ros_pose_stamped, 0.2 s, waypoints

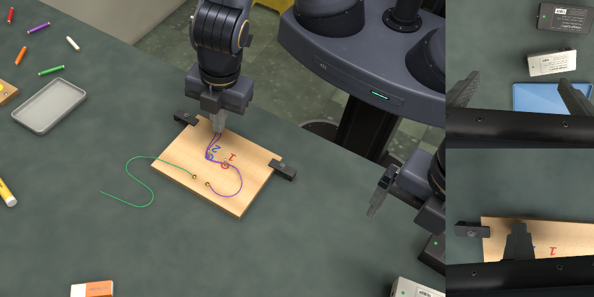R 478 -138 30, 0 0 -100, -24 97 0, 0. L 543 243 152, 0 0 -100, 0 100 0, 110. Camera 920 202 684, -49 -36 -79, -62 79 2
right_pose: {position: {x: 0.4776, y: -0.1379, z: 0.0297}, orientation: {x: -0.123, y: 0.992, z: 0.001, w: 0.002}}
right_gripper: {position: 0.0000}
left_pose: {position: {x: 0.5431, y: 0.2426, z: 0.1525}, orientation: {x: 0.000, y: -1.000, z: 0.000, w: 0.001}}
left_gripper: {position: 0.1100}

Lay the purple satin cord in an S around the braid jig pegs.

right_pose: {position: {x: 0.4406, y: -0.1364, z: 0.0294}, orientation: {x: 0.078, y: 0.997, z: 0.001, w: 0.001}}
left_pose: {position: {x: 0.5431, y: 0.2428, z: 0.1523}, orientation: {x: 0.000, y: -1.000, z: 0.000, w: 0.001}}
